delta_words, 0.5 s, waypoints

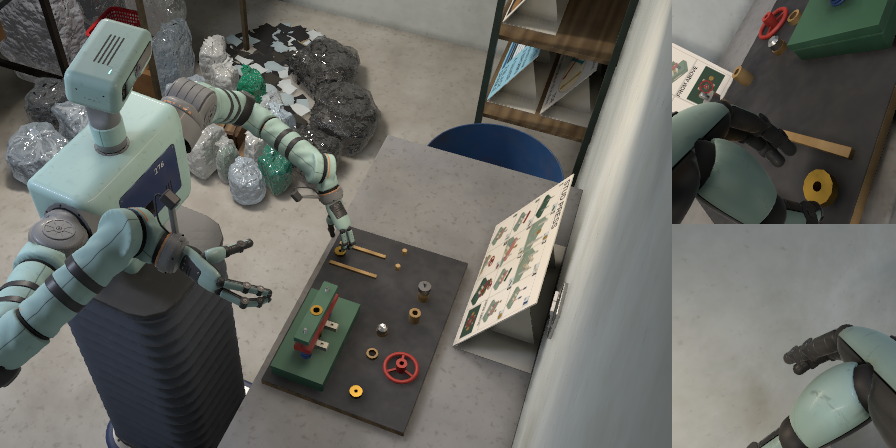R -112 946 739, 90 28 34, 33 9 -94, 81, tips 13 -10 103, 18 89 104, 3 90 105. L 25 1536 1295, 0 100 0, -61 0 79, 40, tips 13 -14 104, 20 -66 105, 6 -67 105. Base. Camera 1608, 1 75 66, 100 -1 0

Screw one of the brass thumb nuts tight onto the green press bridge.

R right 0 L right 4 down 37 near 2 tipaway 0 open 1t500501500i500501500m500501500 B500500500
